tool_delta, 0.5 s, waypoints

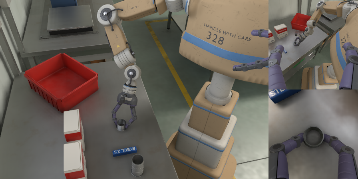R -53 840 680, -21 82 -53, -93 0 37, 32, tips 0 -24 146, 0 24 146. L 316 366 559, -69 42 59, 54 -25 81, 126, tips 0 75 146, 0 -74 147. Camera 860, 0 68 73, 100 0 0

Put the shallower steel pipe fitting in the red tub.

R518571440491500513485t500507498i500489497 L500500500500500500500
